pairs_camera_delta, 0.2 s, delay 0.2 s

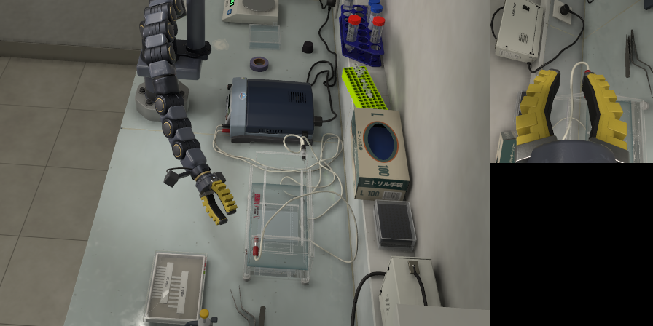R -44 105 1409, 50 79 -36, -50 60 63, 25. Camera 2105, 4 -71 -70

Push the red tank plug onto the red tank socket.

position x=-1 y=-3 z=-1 rotation rx=+0.0 ry=-0.1 rz=+0.0 grip=-2
